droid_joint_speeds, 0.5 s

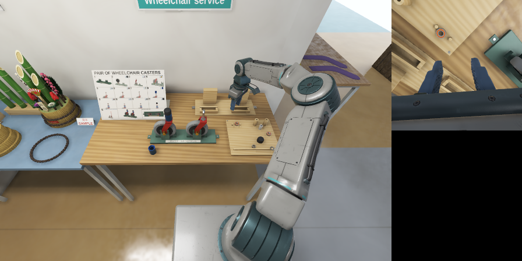R joints 35 63 57 75 -52 70 -24, 680 -63 175, -1 0 -100, -74 67 1, 44. Torso joints 602. Base. Head 0 51. Camera 0 150 799, 63 0 -78, 0 -100 0

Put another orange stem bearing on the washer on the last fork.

[-0.01, 0.36, -0.09, -0.23, -0.21, -0.14, -0.48, 0.60, 0.000, 0.000, 0.000, 0.000, 0.00, 0.00]
